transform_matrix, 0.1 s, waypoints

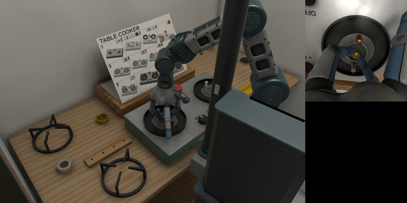R -8 407 104, 0 1 -100, -73 68 0, 13, tips 0 -17 157, 121 0 141, 0 16 157, -120 0 142. Base. Camera -613 -91 832, 56 52 -64, 67 -74 -2
matrix: -0.684 -0.729 0.004 -0.008 -0.729 0.684 0.006 0.407 -0.007 0.002 -1.000 0.104; gripper: 0.013; thumb: 0.000 -0.017 0.157; index: 0.121 0.000 0.141; middle: 0.000 0.016 0.157; ring: -0.120 0.000 0.142
base: 0.000 0.000 0.000

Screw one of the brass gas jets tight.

matrix: -0.848 -0.529 -0.002 -0.009 -0.529 0.848 -0.004 0.407 0.003 -0.002 -1.000 0.105; gripper: 0.001; thumb: 0.000 -0.006 0.152; index: 0.116 0.000 0.145; middle: 0.000 -0.003 0.147; ring: -0.115 0.000 0.146
